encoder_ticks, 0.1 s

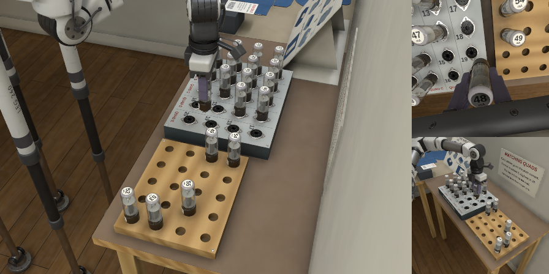R joints -58 103 78 125 73 92 108, 620 -41 173, 1 0 -100, 7 -100 0, 29. Torso joints 613. Base. Camera 879 -885 861, -21 69 -69, 96 28 -1
1384,3216,2939,3467,2882,3094,3275,29,613,0,0,2048

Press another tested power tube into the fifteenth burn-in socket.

1302,3193,2928,3453,2894,3120,3409,21,613,0,0,2048
